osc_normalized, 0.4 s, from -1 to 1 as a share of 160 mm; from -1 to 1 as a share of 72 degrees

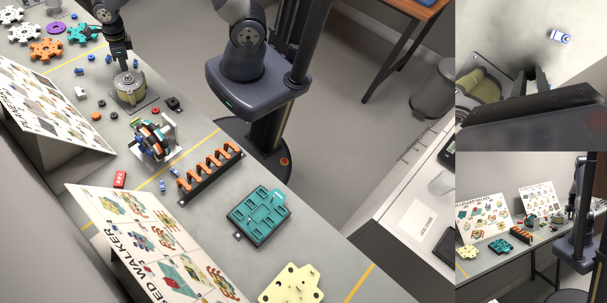R 401 -242 895, 0 0 -100, -32 -95 0, 22. Base. Camera 627 627 1669, -35 -41 -84, -81 58 6

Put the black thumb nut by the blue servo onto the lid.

[-0.027, 0.150, 0.205, -0.001, -0.001, 0.488, 1.00, 0.000, 0.000, 0.000]
